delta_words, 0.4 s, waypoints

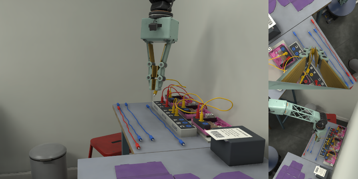R 79 206 1029, -7 99 -15, -86 2 52, 10. Base. Camera 385, 0 21 98, 100 0 0

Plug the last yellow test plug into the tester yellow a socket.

R right 13 down 14 away 61 tipaway 16 cw 24 tipright 14 close 10 B500500500
